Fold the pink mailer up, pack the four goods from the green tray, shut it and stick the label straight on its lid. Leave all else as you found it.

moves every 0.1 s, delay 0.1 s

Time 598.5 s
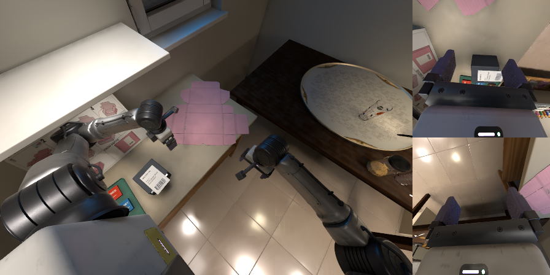C563 R551643287500600500427500568094e597603220 L457638315500600500573500431094e380617307 E543563

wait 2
R501500499 L501500500 B500500501
R502500498500501500500 L503500501500501500500 B500500503
R503500497 L504500501 B500500505
R503500497500501500500 L504500501500501500500 B500500506
R504500496500501500500 L505500501500501500500 B500500507
R505500496500502500500 L507500501500502500500 B500500508
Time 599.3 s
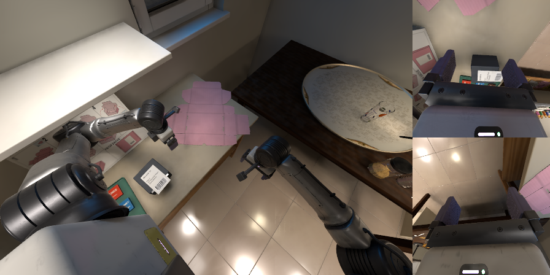C563 R552643286500600500428500569094e598603219 L459638316500600500572500431094e381617308 E543563

R506500495500502500500 L508500501500502500500 B500500510
R506500494500502500500 L509500501500502500500 B500500511
R506500493500503500500 L509500501500503500500 B500500512
R507500492500503500500 L510500501500503500500 B500500513
R508500492500503500500 L512500501500503500500 B500499515
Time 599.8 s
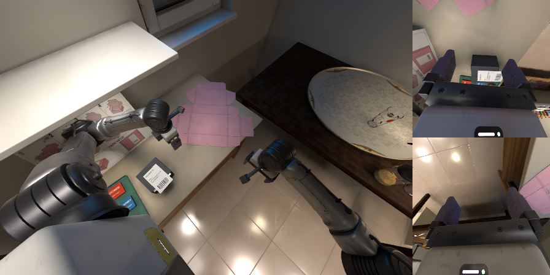C563 R555643283500600500431500572094e600604215 L463638316500600500569500428094e386619311 E543563

R509500491500503500500 L513500501500503500500 B500499516
R509500490500503500500 L513500501500503500500 B500500517
R510500490500504500500 L514500501500504500500 B500500518
R509500490500504500500 L514500501500504500500 B500500519
R510500488500504500500 L516500501500504500500e516503509 B500500520
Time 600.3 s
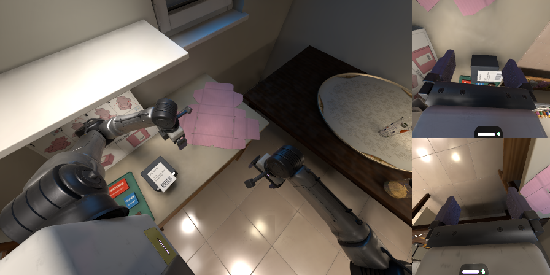C563 R559643278500600500435500576094e603604209 L470638317500600500565500424094e394623314 E543563

R510500487500504500500 L517500500500504500500e516500510 B500500521
R510500487500504500500 L517499500500504500500e516500510 B500499522
R510500487500504500500 L517500500500504500500e517500510 B500499522
R511500485499505500500 L518500499500505500500e517500510 B500500522
R511500485500505500500 L518500499500505500500e518500509 B500500523
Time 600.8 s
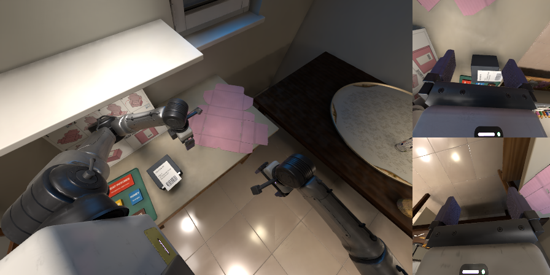C563 R565643271500600500441500581094e606604201 L478638317500600500559500419094e403623319 E543563

R510500486500505500500 L518500500500505500500e518500508 B500500524
R510500484500505500500 L519500499500505499500e519500508 B500500525
R510500483500505500500 L520500498500505499500e520500508 B500500525
R510500484500505500500 L519500498500505500500e520500507 B500499525
R510500484500505500500 L519500497500505500500e521500506 B500499525
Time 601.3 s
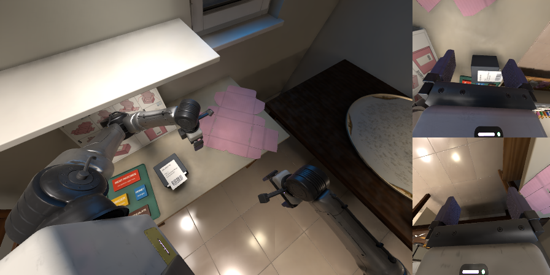C563 R570643263500600500449500586094e609603191 L488638316500600500551500414094e413623324 E543563

R510500483500505500500 L520500497500505500500e521500506 B500500525
R509500483500505500500 L520500496500505500500e521500506 B500500525
R509500483500505500500 L519500497500505500500e520499505 B500500525
R509500483500505500500 L519500496500505500500e520500504 B499500525
R508500482500505500500 L519500495500505500500e520500503 B499500525
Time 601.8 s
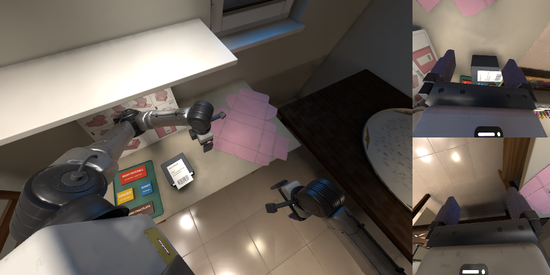C563 R575643254500600500457500590094e612602181 L499638315500600500543500409094e424623327 E543563

R507501482499505500500 L518500495500505500500e520500502 B500499525
R508500483500505500500 L518500496500505500500e519500502 B500499524
R508499484500505500500 L519500496500505500500e519500502 B500500524
R506500483500504500500 L517500494500504500500e518500501 B500500523
R505500484500504500500 L516500494500504500500e517500500 B500500523
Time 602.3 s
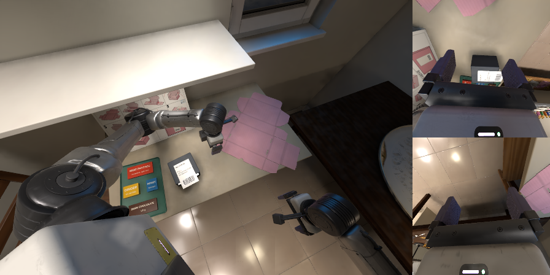C563 R579643245500600500466500594094e613600170 L509638312500600500534500406094e435623328 E543563

R506500484500505500500 L516499495500504500500e517500500 B500500522
R505500484500504500500 L516500494500505500500e516500500 B500500521
R504500485500504500500 L515500494500504500500 B500499520
R504500486500504500500 L514500494500504500500 B500499520
R505500486500504500500 L514500494500504499500 B499500519
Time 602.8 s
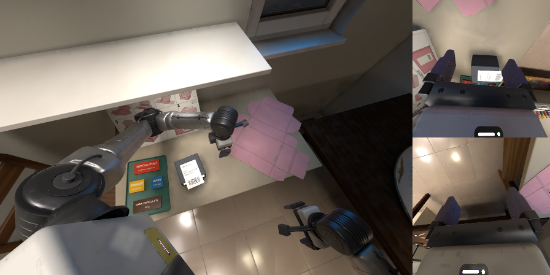C563 R582643236500600500473500596094e613598160 L517638309499600500526500404094e444623328 E543563

R504500487500503500500 L512500495500504500500 B500500518
R502501488500503501500 L510500496500503500500 B500500516
R504500489500503500500 L513499496500503500500 B500500515
R502500489500503500500 L510500495500503500500 B500500514
R502500490500503500500 L509500495 B500500513
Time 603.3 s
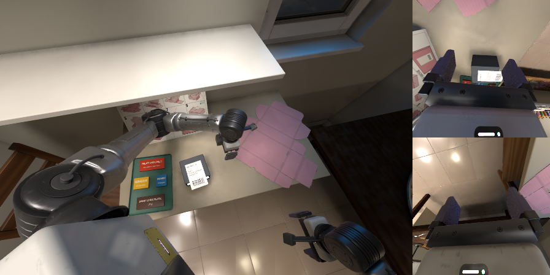C563 R584644230500600500480500598094e612596152 L524638307500600500520500402094e451623327 E543563

R502500491 L508500496500502500500 B500500512
R501500493500502500500 L508500496500502500500 B500500511
R501499493500502500500 L507500497500502500500 B500500509
R501500494 L505500497 B500500508
R501500495500501500500 L504500497500501500500 B500500507
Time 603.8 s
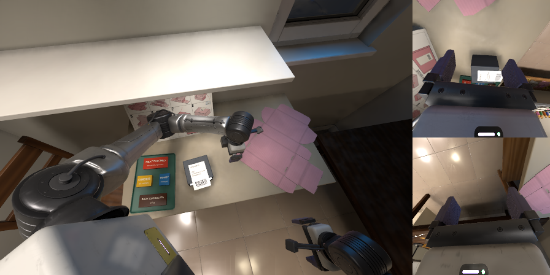C563 R585643225500600500484500599094e611594148 L528638304500600500516500401094e456623326 E543563

R501500496 L503500498 B500500505
R501500497499501500500 L502500499500501500500 B500500503
L502500499 B500500502
hold
hold
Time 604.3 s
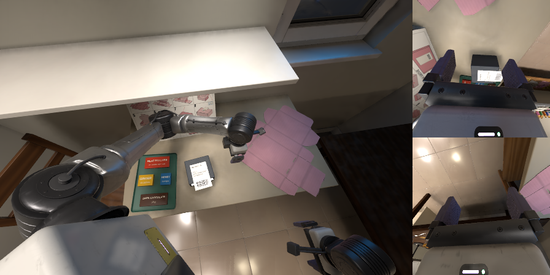C563 R585643223500600500485500599094e611594146 L530638303500600500515500401094e458623326 E543563

hold
R512503514498486498460 L511517517501494497486e495488510
R525506529495472495460 L523532536503487495460e493477517
R530507538495466494460 L530531552504482493460e499482512
R530507538495466494500 L533521555504480492460
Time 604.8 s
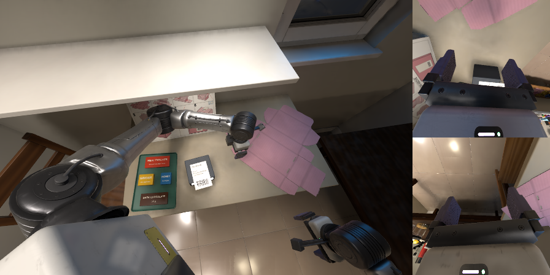C563 R592645231505600496460506592094e612595152 L536647313504600503527502404094e457619329 E543563

R530507534494466494500 L534516554504480491500
R530507534495466494460 L535513555505479491460
R531507536495466494460 L536511559506479491460
R530507537495466494460 L536510559506479491460
R530507537495466494460e500495533 L534515555505481492460
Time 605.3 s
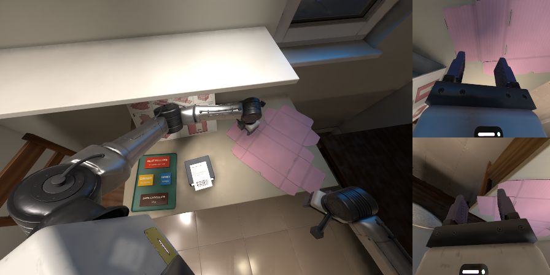C563 R608649250519598493416520550055e614596171 L555655343515598514560502420055e465616329 E543563

R530507536495466494460e500492530 L531521550504483493460
R529506534496468494460 L526530539503488495460
R527506533496470494467 L522538530502493497467
R526507533495469494500 L514531518
R528507535495467494500 L505514507
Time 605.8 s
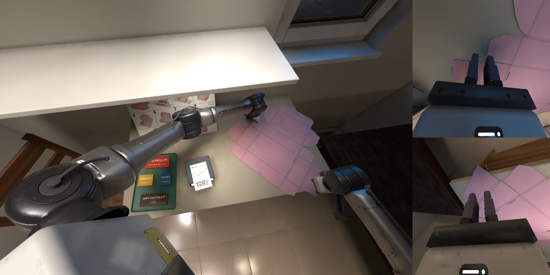C563 R623653269531595499405531492010e613594187 L568669364519595523577500436010e484613321 E543563

R529507538495466494500
R528508538495466494500 L499500501
R527511537496468495500
R527515535496471495500
R524525530497479496500
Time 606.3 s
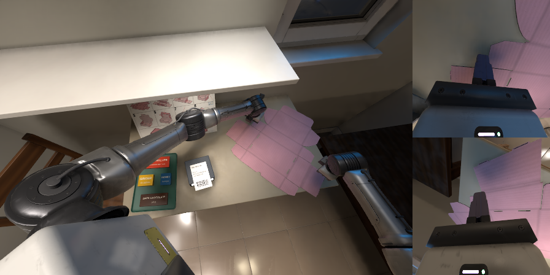C563 R638657288538592511430536438000e609594203 L569671365520595523577500436000e487613319 E543563

R519535525499488498500
R514536518500494499500
R507521509
hold
hold
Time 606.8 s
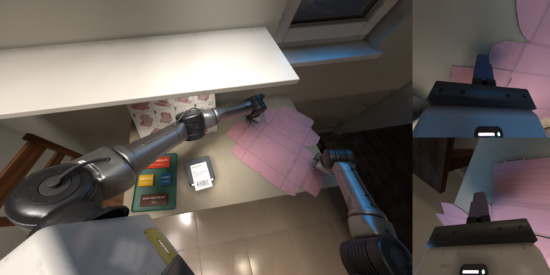C563 R646671298538591515443536426000e598601220 L569671365520595523577500436000e488613319 E543563

hold
R499506501 L500505501
R499511500 L500511501
R499514500 L500513499
R501512499500499500500 L498512496500499500500
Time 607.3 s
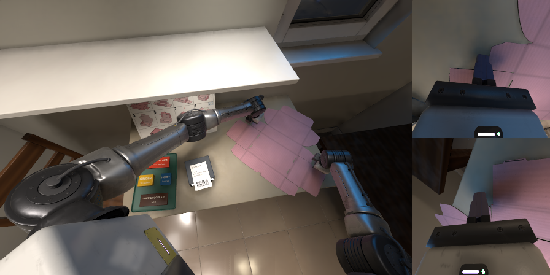C563 R646673298538591515443536426000e597602220 L569674365520595523577500436000e489613318 E543563

R500507500500495500500 L491507484500495500500
R500502501500490500500 L482503471500490500500e465521509
R499501500500487500500 L477502461501487500500e460522508
R497501500500486500500 L476501456500486500500
R498501500500486500500e506497493 L477502455499486500500
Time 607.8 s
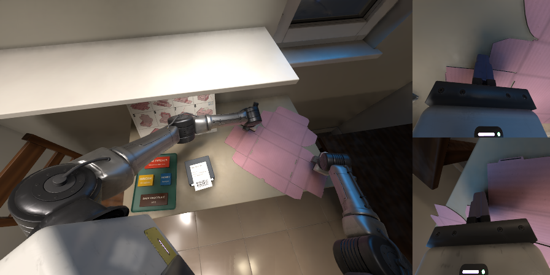C563 R646676298536591521455536419000e597604220 L562676352516595527585500448000e478621320 E543563

R498501501500487500500 L479501457499486500500
R497501502500487500500 L481501458500487500500
R496501501500487500500 L482501459500487500500
R495501501500487501500 L483501460499488500500
R494501501500488501500 L485501461499488500500
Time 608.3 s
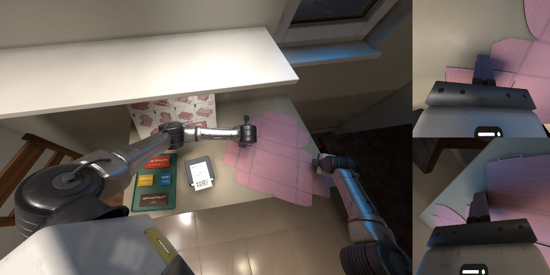C563 R645676298530591529476537410000e599603216 L551676331509595530595500470000e465631317 E543563

R493501502500489501500 L486501462499489500500
R492501502500489500500 L487501463500489500500e496512488
R492501501500490500500 L489501465500489500500e498511488
R491501500500490501500 L490501465499490500500e499512486
R491501500500491501500 L491501466499491500500e500512485
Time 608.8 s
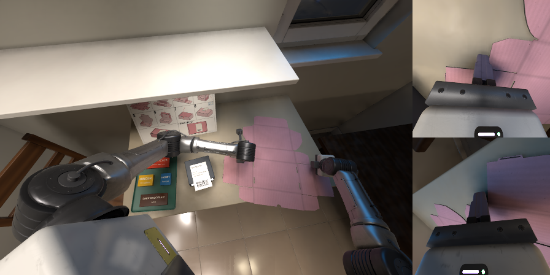C563 R643676299524591534494536407000e600604214 L544676312503595531599500490000e462638311 E543563

R491501500500491501500 L492501467500491500500
R491501500500491501500 L493501469500491500500
R491501499500492501500 L494501470499492500500
R491501499500493501500 L495501472499493500500
R491501499500493501500 L495501474499493500500
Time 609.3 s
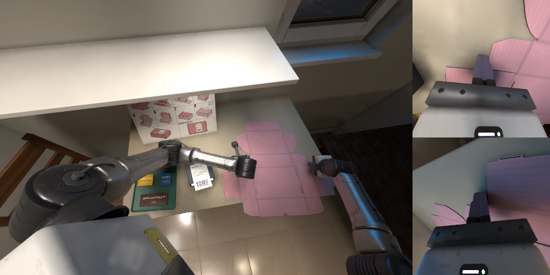C563 R639676299518591538509537407000e602604211 L539676296498595531600500505000e462644303 E543563

R491501499500493500500 L496501475499493500500
R491501499500494500500 L496501477500494500500
R494496501500496501500 L497496484500496499500
R498490503 L496490494e502494510
R495476504 L496476501e510471540
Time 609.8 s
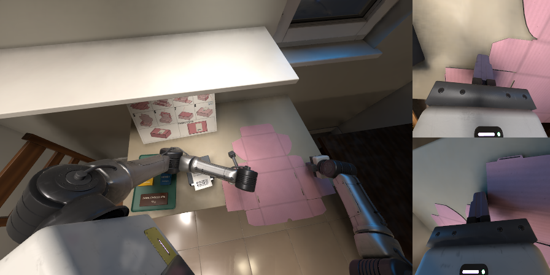C563 R636675299514591539518537409000e603604209 L537675285496595531599500515000e463648296 E543563

R487462502500500500500 L495462504e518450559
R483461499 L495462503e518450551
R489478497 L495478500e510470527
hold
hold
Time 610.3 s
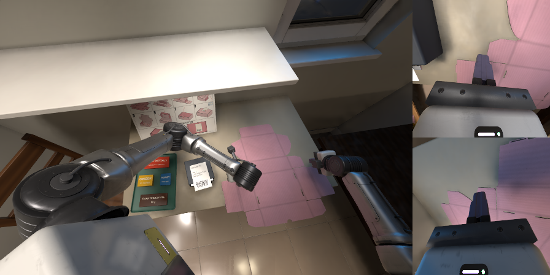C563 R631661299514591539518537409000e608597204 L534661286496595531599499515000e469630316 E543563

hold
hold
hold
L500500500
hold
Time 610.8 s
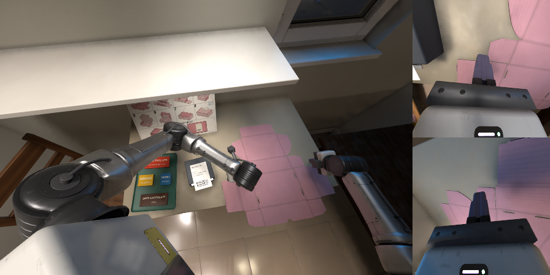C563 R631661299514591539518537409000e608597204 L534661286496595531599500515000e469630316 E543563

hold
hold
L501500501 B499499500
R500500500 L501500502 B499498501
L500500502 B498497502
L500500504 B497497502
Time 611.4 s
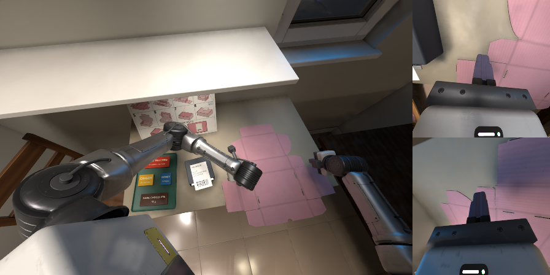C563 R630661299514591539518537409000e608597204 L534661287496595531599500515000e469630316 E543563

L500500505 B496496502
L500500506500501501500 B496494503
L501500507 B495493504
L502500508500501500500 B494493504
L500500508 B494492504
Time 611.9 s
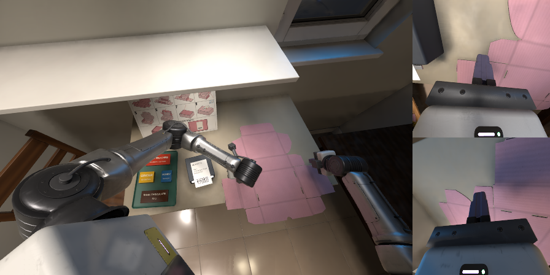C563 R631661299514591539518537409000e608597204 L535661289495595531599500514000e468629318 E543563

L500500509500501500500 B493491505
L503500510 B492490505
L502500510500501500500 B492490505
L502500511500501500500 B491489506
L502500513500501500500 B490489506
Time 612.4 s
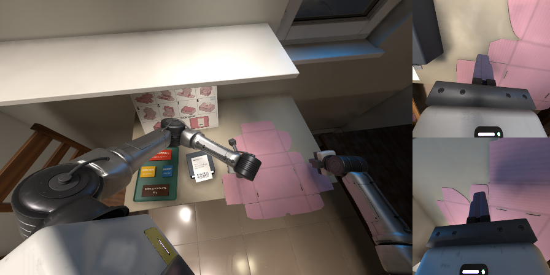C563 R631661299514591539518537409000e608597204 L535661294496595531599500513000e466627320 E543563

L502500513500501500500 B490488506
L502500512500502500500 B490488506
L504500513 B490488507
L502500514500501500500 B489487507
L502500514500501500500 B489487507
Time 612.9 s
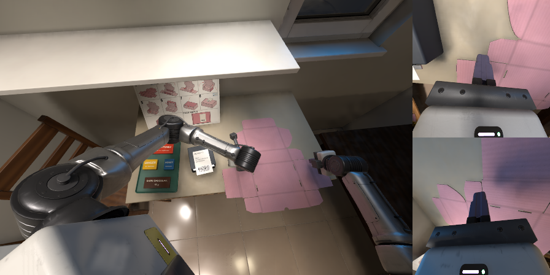C563 R631661299514591539518537409000e608597204 L537661301497595531599500510000e465625322 E543563

L503500514500502500500e498492507 B489487507
L504500514 B488487507
L504499515500501500500 B488487507
L503501513500501500500 B489487508
L504500513500502500500 B489487508
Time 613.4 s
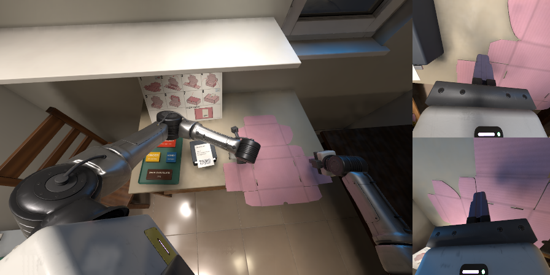C563 R631661299514591539518537409000e608597204 L538661309497595531600500508000e464622325 E543563

L505499515 B488488507
L504500514500501499500 B488488506
L503501512500501500500 B489488506
L504500512500502500500 B490489506
L505499512 B490490506
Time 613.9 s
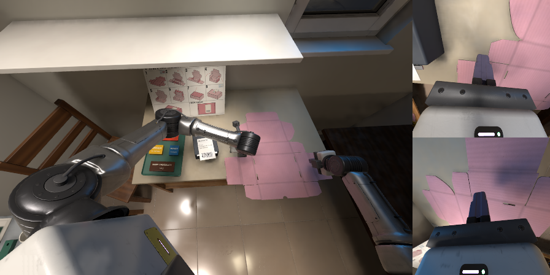C563 R630661299514591539518537409000e608597204 L540662316498595531600500506000e464620327 E543563

L503500512 B491490506
L503500510500501500500 B491491506
L505500509 B491492505
L503499510501501500500 B492492505
L503500509 B493492504
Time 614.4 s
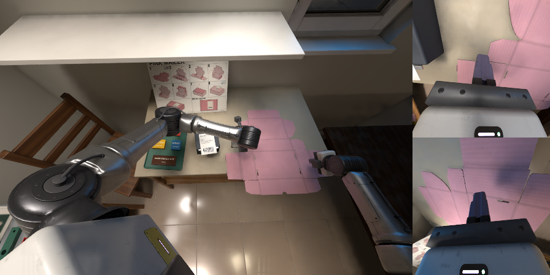C563 R631661299514591539518537409000e608597204 L543661322499595530600500503000e464619327 E543563

L504500508500501500500 B493493504
L503500506 B494494503
L501500505500501500500 B495495503
L502500505 B496496503
L502500504 B497497502
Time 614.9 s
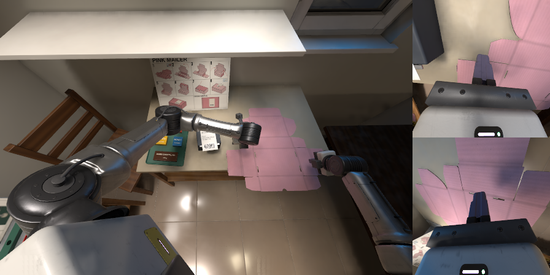C563 R631661299514591539518537409000e608597204 L544661326499595531600500502000e464618328 E543563

L501500502 B498498501
L500500501 B498499501
L500500501
hold
hold
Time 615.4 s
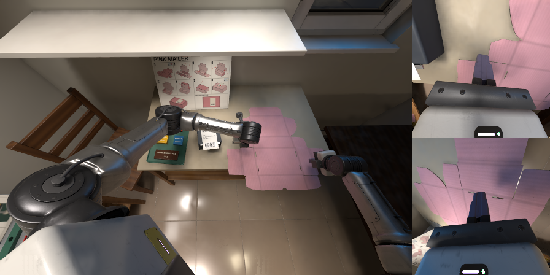C563 R631661299514591539518537409000e608597204 L544661327499595531600500502000e465617328 E543563

hold
hold
hold
R482502488503502504500 L501496501495508491540
R465504476507503507500 L502492502490516483540
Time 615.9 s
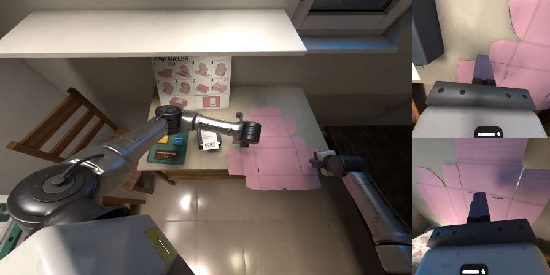C563 R631661299514591539518537409000e608597204 L544661327499595531600500502000e465617328 E543563

R456507468508503509500 L499490502487520479540
R456507469509503509500 L499490501487521478540
R460508473508504509500 L501489502487520478540
R465512476507503508500 L501488502488520479535
R473523481505502506500 L500488501488520479500
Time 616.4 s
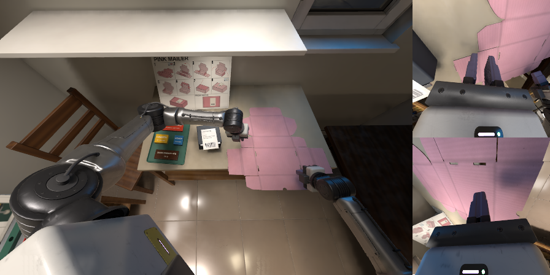C563 R610664285504586551506551414000e611602183 L545656328540592504589463473022e445618332 E543563

R481530487504501504500 L499488500487520479500
R490521494502501503500 L499487501487520479500
R498508499 L499486502488520479500
R502506501 L501490503488519480500
R501513500 L504496504489517482500
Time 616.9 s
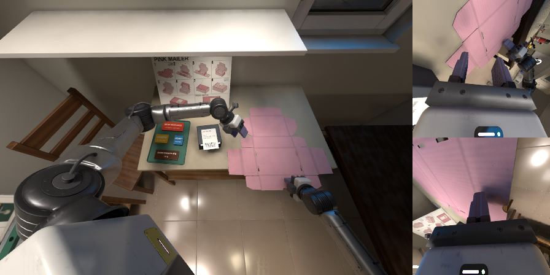C563 R602674279499583556500556417000e609608176 L545650328565567465554427459048e434619331 E543563

R499516500 L510509509492512486500
R499517501 L515519514495508491500
R500517502e497505506 L512515510498504495500
R501516502
R499509502 L499501500
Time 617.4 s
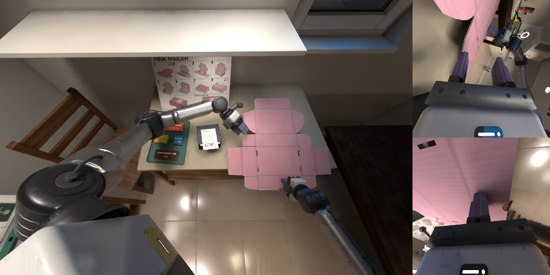C563 R602682279499583556500556417000e607612179 L550654333569546444528412462048e443626326 E543563

hold
hold
R501500500
L501501499
L506504494
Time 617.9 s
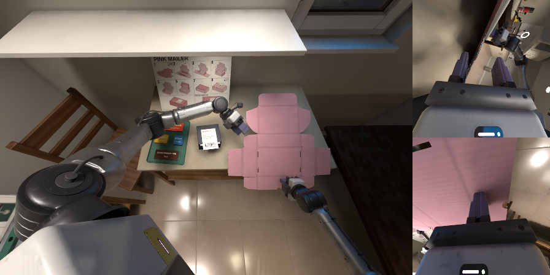C563 R602684280499583556500556417000e607613180 L549654333569546444528412461048e443626326 E543563

L513509488
L517511484501501500500
L517511484
L516510485501500500500e512503496
L514510486
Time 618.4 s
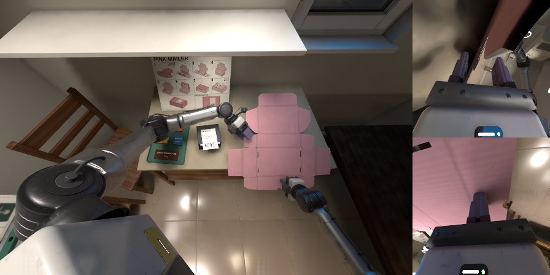C563 R602684280499583556500556417000e607613180 L556658327568547444527413460048e448629324 E543563

L509506492
hold
L500500500
L499500501501500500460
L500500500500500500460
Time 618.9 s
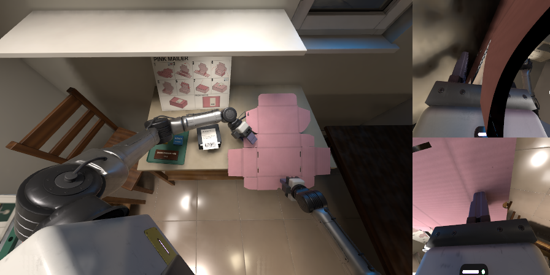C563 R602684280499583556500556417000e607612179 L560661323568547445528413460048e451630322 E543563

L500500500500500500460
L500499500500500500460
L500500501500500500465
hold
L500500500
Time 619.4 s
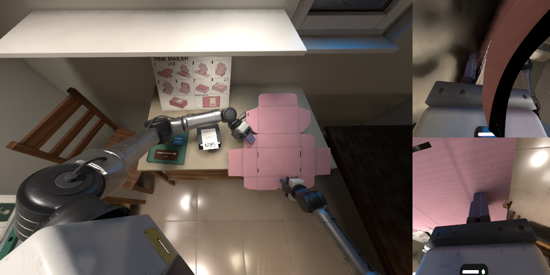C563 R602684280499583556500556417000e607612179 L560661323568547445528413459017e451630322 E543563

hold
hold
hold
hold
hold
R499487498501500500500 L500504502504499502500
